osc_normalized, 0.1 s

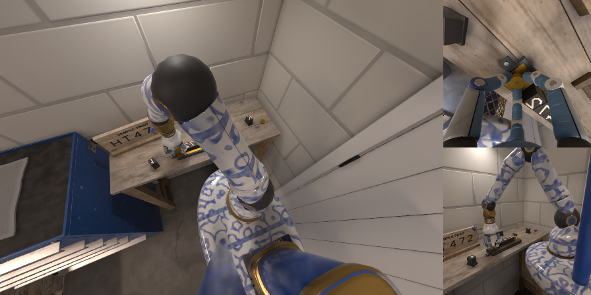R 397 205 44, -1 0 -100, 29 -96 0, 22, tips 0 -19 147, 17 10 148, -17 10 148. Base. Camera 1 128 687, 45 -17 -88, -36 -93 0

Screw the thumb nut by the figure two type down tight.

[0.000, 0.000, 0.000, 0.000, 0.000, 0.000, 0.93, 0.000, 0.000, 0.000, 0.000, 0.000, 0.000, 0.000, 0.000, 0.000, 0.000, 0.000, 0.000]
